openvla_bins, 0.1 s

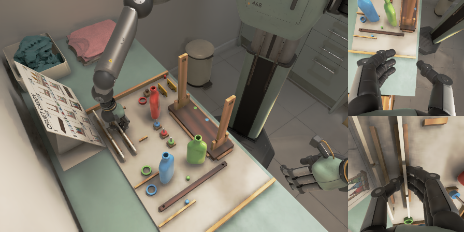R -239 46 1100, 8 56 82, 81 -51 27, 3, tips 0 -12 146, 23 8 147, 0 8 147, -23 8 148. L 337 143 687, -29 15 94, 80 -49 33, 46, tips 0 33 144, 23 -31 146, 0 -31 146, -23 -32 146. Base. Camera 949, -1 -60 -80

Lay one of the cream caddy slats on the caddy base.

128 127 126 128 128 128 0 128 136 123 128 124 126 128 124 126 128 124 126 128 128 128 128 128 128 95 128 128 128 128 128 128 128 128 128 128 128 128 128 128 128
